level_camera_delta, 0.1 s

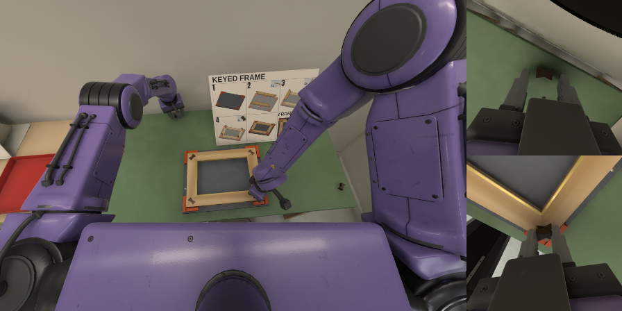R 97 644 156, 0 100 -1, 64 0 77, 25. L -280 680 557, -8 98 17, 93 1 38, 47. Base. Head 0 64. Camera 707, 0 90 44, 100 0 0

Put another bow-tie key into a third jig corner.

R500512500500500500490 L500502500501500499463 B500500500
